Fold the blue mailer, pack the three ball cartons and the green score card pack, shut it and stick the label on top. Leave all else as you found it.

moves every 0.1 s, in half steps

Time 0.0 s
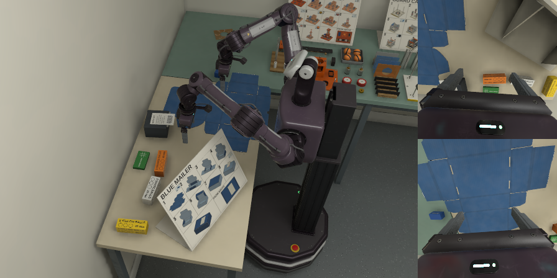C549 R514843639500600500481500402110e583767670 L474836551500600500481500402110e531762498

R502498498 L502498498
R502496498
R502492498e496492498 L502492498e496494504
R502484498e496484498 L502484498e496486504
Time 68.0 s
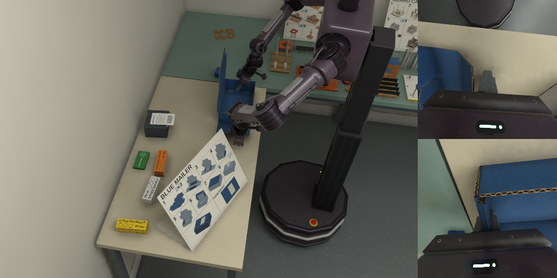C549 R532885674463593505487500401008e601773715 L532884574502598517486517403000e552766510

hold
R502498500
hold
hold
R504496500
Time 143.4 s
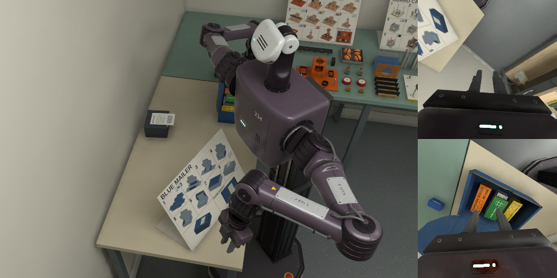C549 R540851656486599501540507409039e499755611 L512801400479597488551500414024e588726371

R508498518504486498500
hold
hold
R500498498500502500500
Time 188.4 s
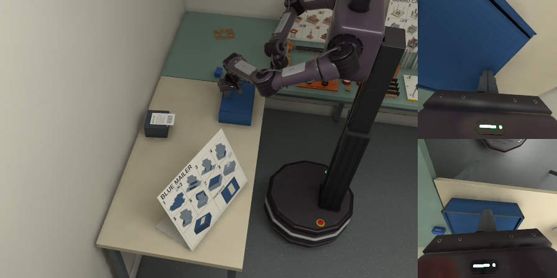C549 R562862637472596503503504400000e599775706 L516869643484597520407492465000e553775564

R502498500
hold
hold
hold
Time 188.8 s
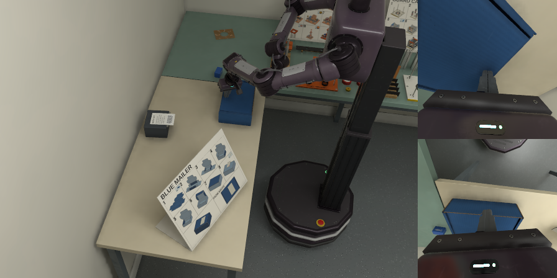C549 R563861637473596504503505400000e599775706 L516869643485597520407493465000e553775565

R500490502 L506508496
R500476502 L506478496498502500530
R500456500 L502444498498504506500
R504440498502496500500e482472500 L498416494498508516500
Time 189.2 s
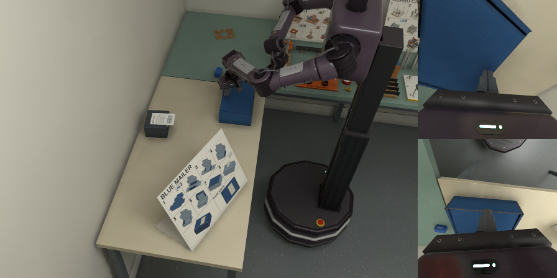C549 R562856638473596503503504400000e599774706 L516864643484597519406491466001e552774562

R500434508508478500500e472444508 L490420478492514530500
R490436522512458498500e472418518 L476430466490518542500
R476442538514450496500e482408526 L460440454488520546500
R464448544514450496500e492410526 L446446442486520548500
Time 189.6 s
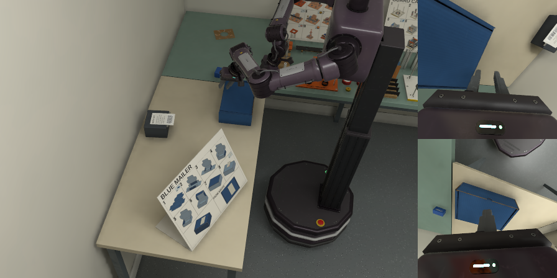C549 R559842643473596503529512405000e594758710 L511848636459590516410462480030e547766552

R456456532512454496500e494432514 L436450426488520548500e488452434
R450458516512458496500 L430452412488520546500e492444418
R444460506512460496500 L422458396488520546500e500440410
R438460502510462498500e478450482 L416464386488520546500e506432416
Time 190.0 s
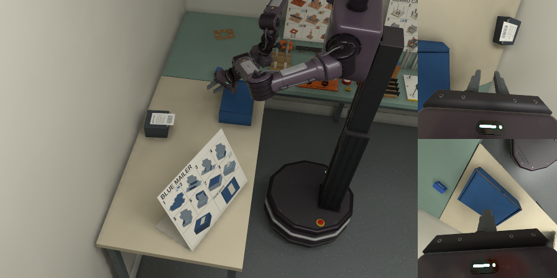C549 R548833648475597503560518422000e592746711 L495837618432571517428431498030e546754534

R430464498508464498500e474450474 L418474388490518542500e510438432
R420468498510464498500e470466466 L424480400492516536500e516464442
R416474494510466498500e466480458 L444488428494512526500e516494458
R420476488508468498500e466484452 L466492456496508518500e512508476
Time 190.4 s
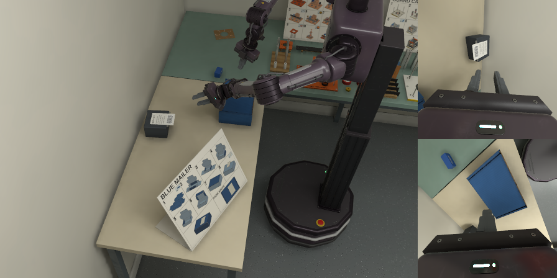C549 R530826647476597503579522443000e585737704 L478833596418553521448415511030e549745520

R438482488506476500500e472488458 L486496480e506510490
R462490492504486500500 Le502508498
R484496498502492502500
R500498502500498502500
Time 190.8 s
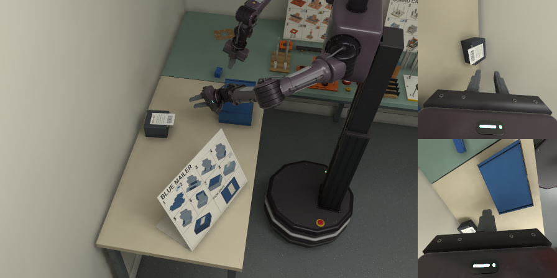C549 R520824645477597504586522454000e581735698 L476833593416550522452413512030e550747518

hold
L502498502
R502500500
hold
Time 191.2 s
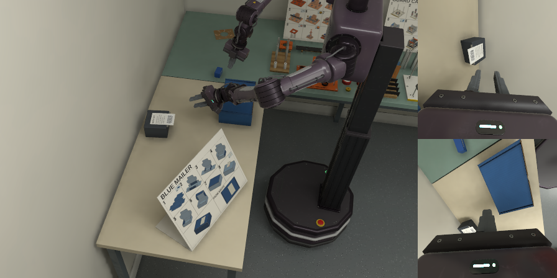C549 R520824645476597503586523454000e581735698 L476833593416550522452413512030e550747518

L502500502
hold
hold
L502498502
hold
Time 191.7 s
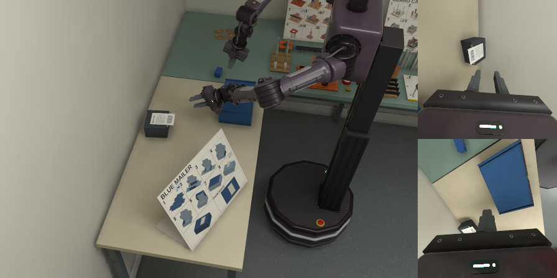C549 R520824645476597503586523454000e581735698 L476833593416550522452413512030e550747518

hold
R502502500 L502502500
R504514500e498516496 L504514500e498518506
R504530502e498532496 L504528502e498532506
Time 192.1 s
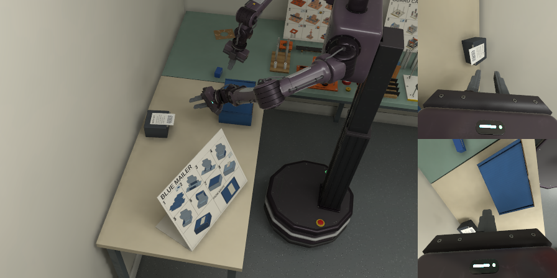C549 R520826645476597503586523454000e581736698 L476836593416550522452413512030e550748518

R502544502e498542496 L502542502e496544508
R502546502e498546496 L502546500e498548506
R502542502e498544498 L502542500e498546506
R504532502e498538498 L502532500e498538504
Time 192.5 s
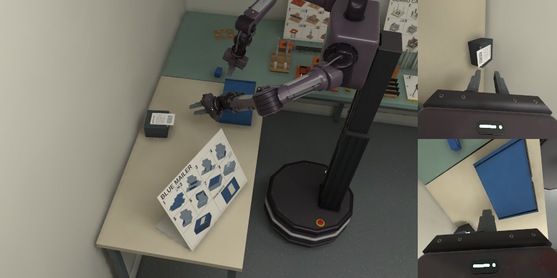C549 R520836645476597503586523454000e581746697 L476846593416550522452413512030e550758519

R504534500e498540498 L504534502e498540504
R504538500e498542496 L504538502e498544504
R502538502e498542496 L504538502e498544504
R502530502e500540498 L502530500e500540500
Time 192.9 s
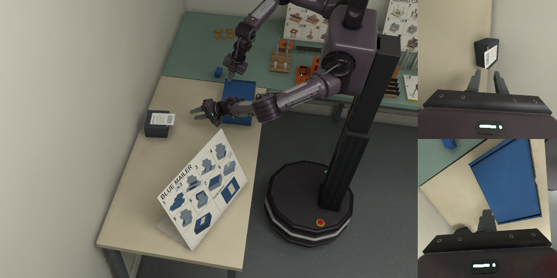C549 R520845645476597503586523454000e581754697 L476855594416550522452413512030e550766519

R504516502e500526498 L502514500e500526500
R504504500
hold
L504500500
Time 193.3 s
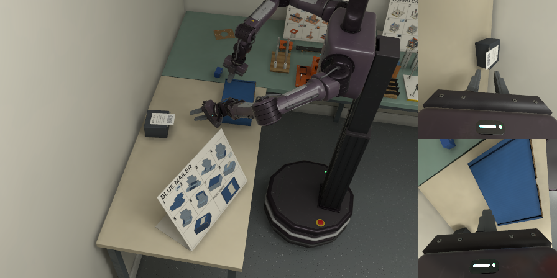C549 R520846645476597503586523454000e581757698 L476855593416550522452413512030e550769518

hold
hold
L496508504500500504500
L490522506502502510500e498534516
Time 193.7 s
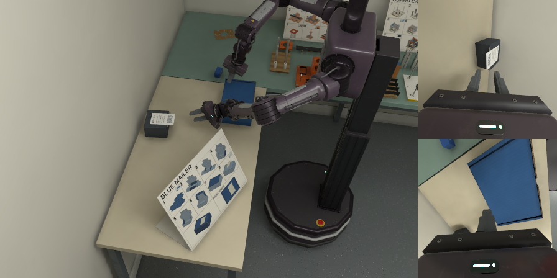C549 R520846645476597503586523454000e581757698 L475857594415548522454412512030e550770519

L480536510504502516500e500558526
L466546510506502522500e500576544
L458544516506502524500e504584554
L456536518506502526500e512588558
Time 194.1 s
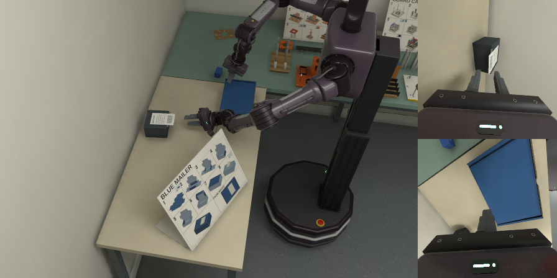C549 R520846645476597503586523454000e581758698 L466867597409533525468406509030e550785527

L454524516506502526500e516576560
L452514516506502522500
L452506516506502518500
L454502516504500514500
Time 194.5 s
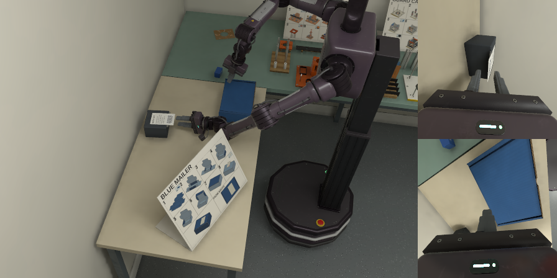C549 R520846645476597503586523454000e581758698 L455871600406518528483402505030e553798540

L462498514502500508500
L476496508502500504500
L488496502
L498496500500500502500
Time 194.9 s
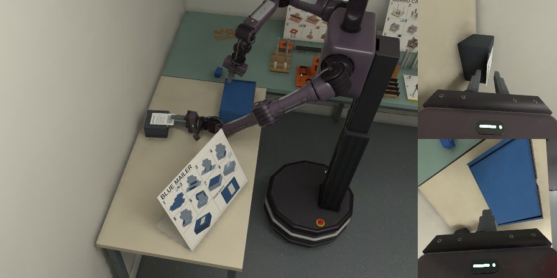C549 R520846645476597503586523454000e581758698 L450871602405514528486401504030e555803548

hold
L504496500500500500470
hold
hold
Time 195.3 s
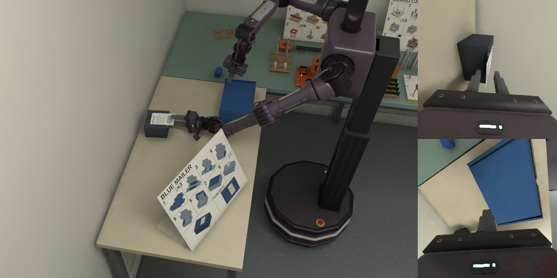C549 R520846645476597503586523454000e581758698 L450870602405514528486401504030e555803548

hold
hold
hold
hold
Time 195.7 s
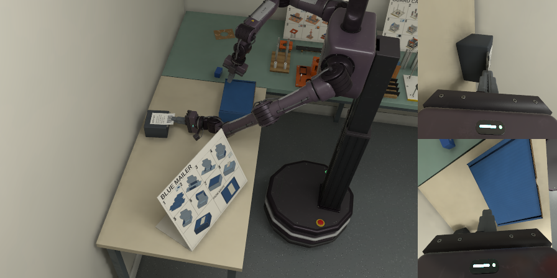C549 R520846645476597503586523454000e581758698 L450870602405514528487401503000e555803548

L504502500
hold
hold
L508498500
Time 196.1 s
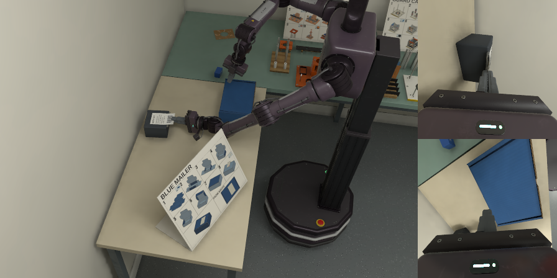C549 R520846645476597503586523454000e581758698 L450870602405513528487401503000e555804549

L514494500
L526484498
L536474498
R504496500 L540468498
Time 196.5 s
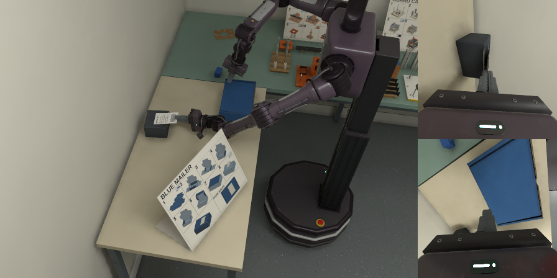C549 R520846645476597503586523454000e581758698 L454867601405514528486401504000e553799542

L544470498
L544472498
L546472498
L550474498
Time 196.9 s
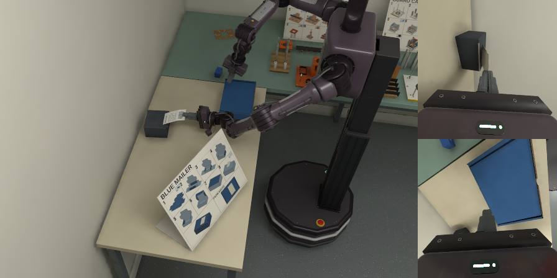C549 R520846645476597503586523454000e581758698 L465861601405515528486401504000e552794533

L556472498
L584466494e514500458
L614462490e522506450
L622470496e528522462
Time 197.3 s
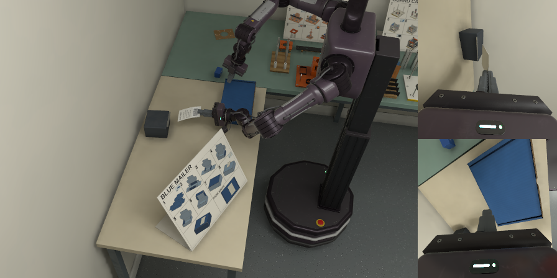C549 R520846645476597503586523454000e581758698 L482854599405515528486401504000e555792524

L614482506500502502500e536542476
L608492524e544560490
L606498542500504502500e548572506
L606500560502504502500e556582522
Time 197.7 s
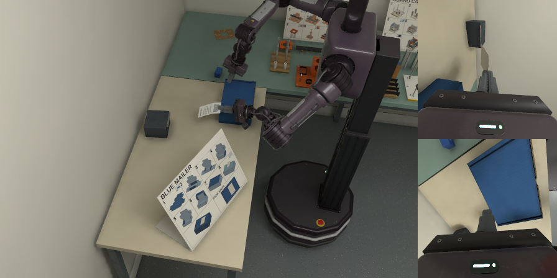C549 R520846645476597503586523454000e581758698 L509852605406515530486401505000e564804520

L606500576502504502500e570592538
L604502594500504502500e586596554
L600502606500504502500e600594568
L588502612500504502500e608580580
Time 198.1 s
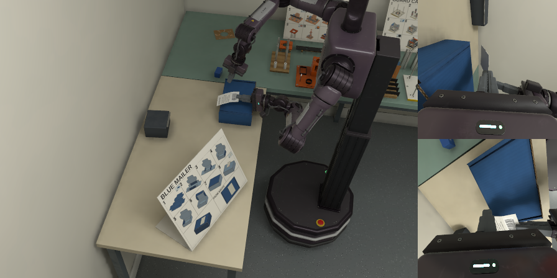C549 R520846645476597503586523454000e581758698 L529853624407514533486401505000e583825531

L574502608500504502500e604560582
L552502582e578536566
L530502550500502500500e550518542
L514500524
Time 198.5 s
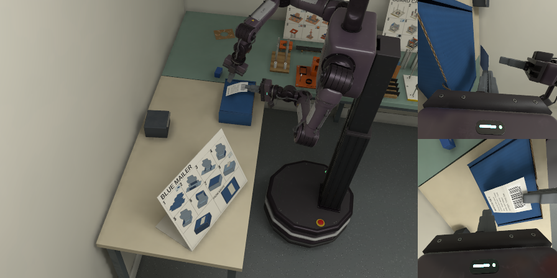C549 R520846646476597503586523454000e581758698 L541853643407514535487401505000e601834546

hold
hold
hold
hold
hold
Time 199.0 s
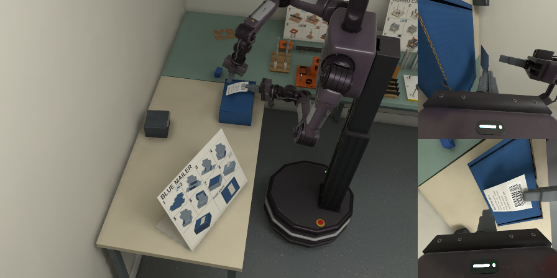C549 R520846645476597503586523454000e581758697 L541853643407514535487401505000e601834547

L502500498
hold
hold
L502498498
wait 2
R510522500 L504520498e516504500
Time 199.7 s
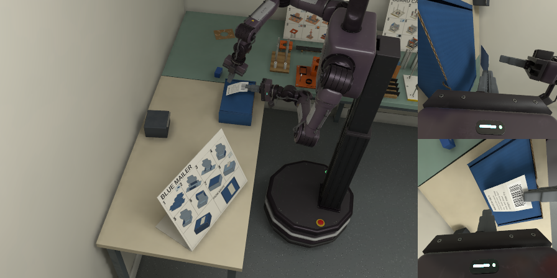C549 R520847645476597503586523454000e581758698 L541854643407514535487401505000e601834546

R518546500 L508540498500502500500e530506500
R514550500 L510540498
R506544498 L510532498
R502546498 L510534498
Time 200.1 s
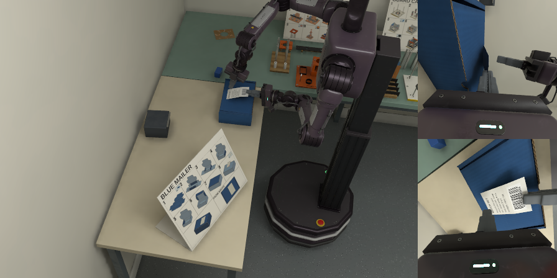C549 R522857645476597503586523454000e581763698 L542862643408514536487401506000e606835547

R502546498 L510536498
R502542498 L508522498
R502538500
R502532498
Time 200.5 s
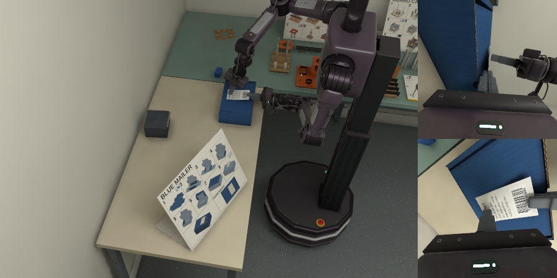C549 R522868646476597503586523454000e581769696 L543867643408514536487401505000e608835548

R502524498
R502512498
R502508500
L502500498
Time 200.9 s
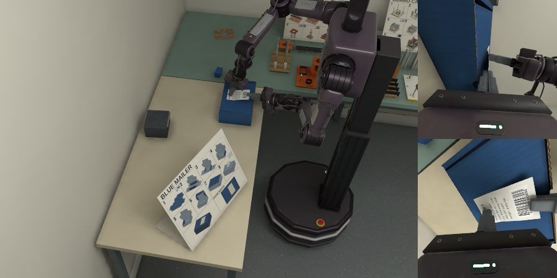C549 R522869645476597503586523454000e581770695 L543867643408514536487401505000e608835548

hold
R502506500 L502498498500500500514
L502494498
L502488498
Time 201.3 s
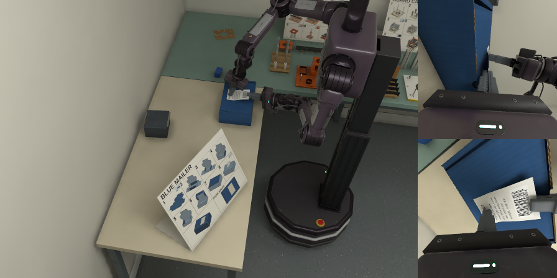C549 R522869645476597503586523454000e580770695 L543866643408514536487401505007e608835548

hold
L506496496
L520498490
L538498484e528502486
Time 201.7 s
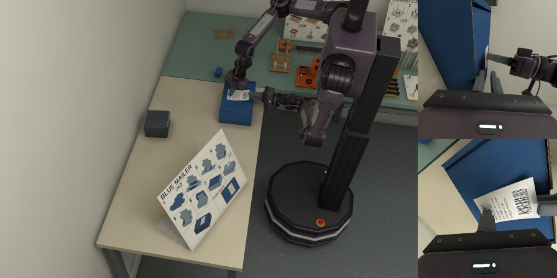C549 R522869645476597503586523454000e580770695 L545865642408514536487401505014e609835547

L550494470e550502474
R502504500500502500540 L554490454e562498456
R502490506498508500540 L546486432e564490434
R502476510494520500540e504488512 L534478414e560478416
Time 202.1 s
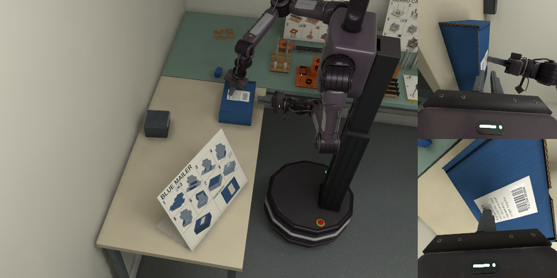C549 R522868646476597503583522450000e581770696 L557863629408515536486401505014e621834536

R498472508486552502540e506496510 L516472402e532470406
R496478502480582502540e506514506 L504470398e500464406
R492490500478594502528e504526500 L494470402
R488498502478596504500e504528498 L488474410
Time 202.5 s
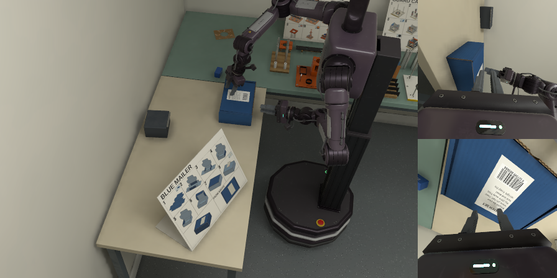C549 R520864647476597503538512408044e582772698 L557857607408515536486401505014e624826515

R490508502478592504500 L490480430
R494512502478582502500 L496486452
R500514502486554502500 L500492476
R502514502494524502500
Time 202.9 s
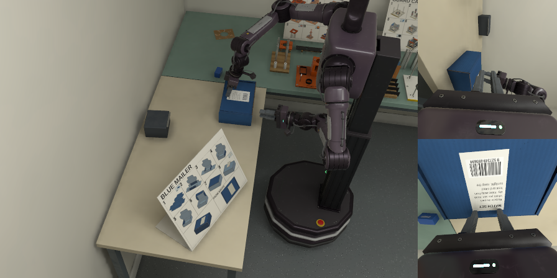C549 R519867647476597503488500401044e583779697 L556854598408514536487401505014e622820504

R502516500
R502518500
hold
R504504500 L500500500
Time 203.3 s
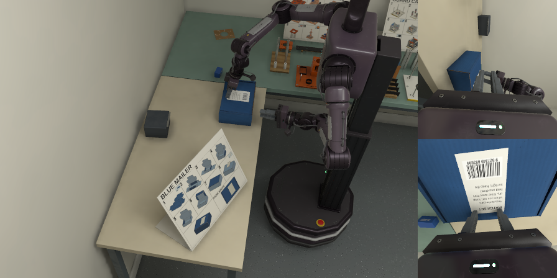C549 R519869647476597503486500401044e584780697 L556854598408514536487401505014e622820505

R524490498
R546478494
R554484492e512492522
R550502494
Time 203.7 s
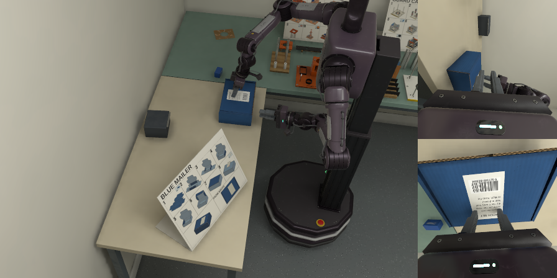C549 R526867646476597503487500401044e586779701 L556854598408514536487401505014e622820505

R532518498
R512524498
hold
R504502498
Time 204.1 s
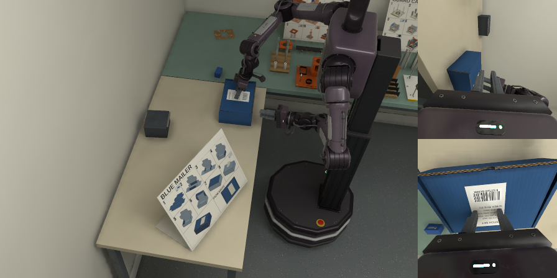C549 R530869646476597503487500401044e587781702 L556854598408514536487401505014e622820505

R522488496
R544476494
R552484494
R552506492
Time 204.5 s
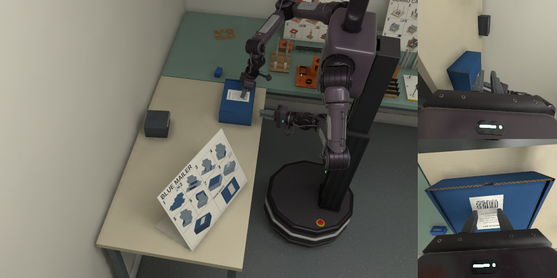C549 R539867644476597503487500401044e589780705 L556854598408514536487401505014e622820505

R532520496
R510522500
hold
hold
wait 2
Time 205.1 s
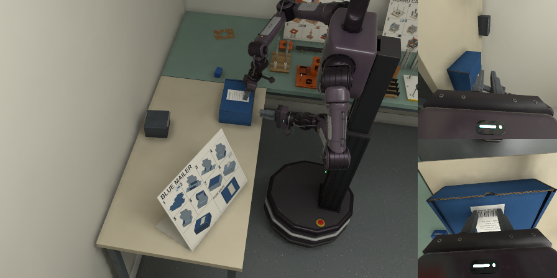C549 R542870644476597503487500401044e590782706 L556854598408514536487401505014e622820505

R502484500 L502498500500500500536
R502462500500500500526e494478502
R502434502e492460506
R506416508e492434512
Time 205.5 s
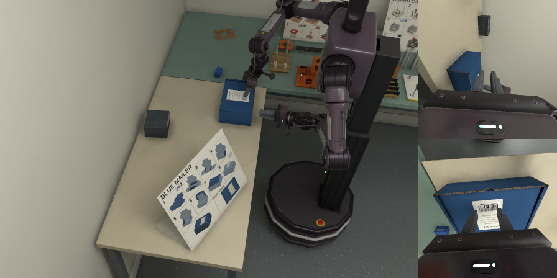C549 R542862644476597503487500401044e589778706 L556854598408514536487401505015e622820505

R516412524e502408524
R528416542e520400536
R536428556e538410542
R538440562e556436550
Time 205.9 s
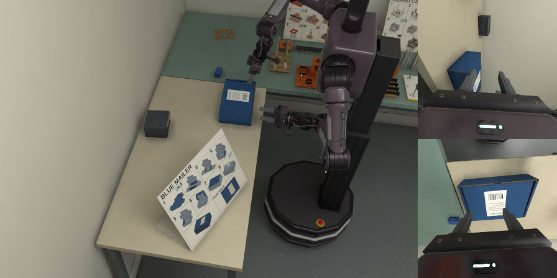C549 R547844653476597503487500401070e594757714 L556854598408514536487401505050e622819505

R532460550e546458534 L502500502
R522478532e530466518
R510488514
hold
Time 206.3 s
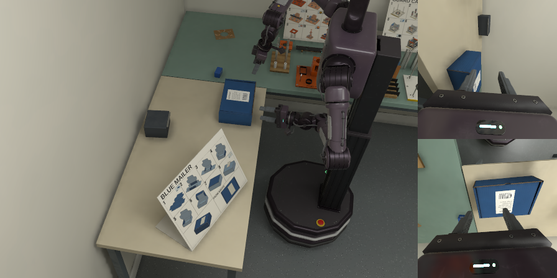C549 R551838661476597503487500401070e602750720 L556854599408514536487401505050e622820505

hold
hold
hold
hold
hold
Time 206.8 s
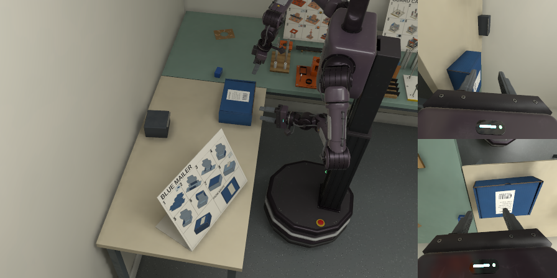C549 R551838661476597503487500401070e602750720 L556854599408514536487401505050e622820505

R504498498
hold
hold
hold
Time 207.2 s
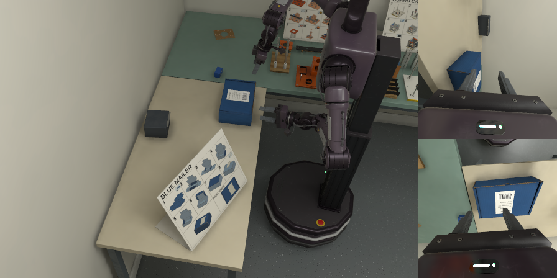C549 R552838660476597503487500401070e602750720 L556854599408514536487401505050e622820505

hold
hold
hold
hold
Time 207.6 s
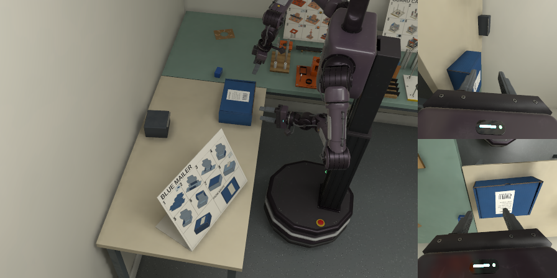C549 R552838660476597503487500401070e602750720 L556854599408514536487401505050e622820505

hold
hold
hold
hold
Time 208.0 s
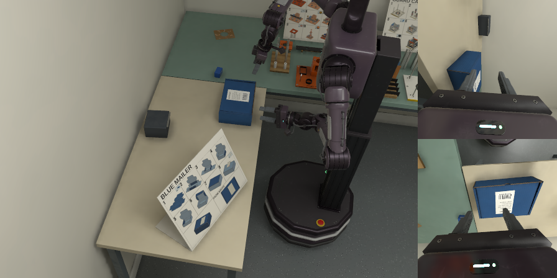C549 R552838660476597503487500401070e602750720 L556854599408514536487401505050e622820505

done
